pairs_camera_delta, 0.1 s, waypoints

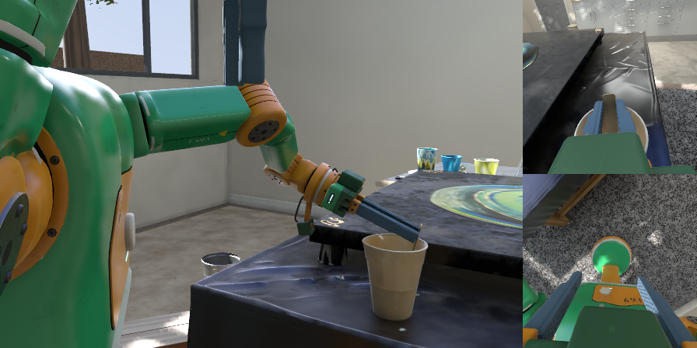R -16 -83 385, -1 99 16, 19 16 -97, 80. L 231 90 748, 85 45 -27, -37 15 -92, 17. Camera 347, 0 -99 -16

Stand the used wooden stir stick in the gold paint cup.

R: position x=+0 y=+0 z=+0 rotation rx=+0.1 ry=+0.0 rz=-0.1 | L: position x=+0 y=+0 z=+0 rotation rx=+0.1 ry=+0.0 rz=+0.5 grip=+12
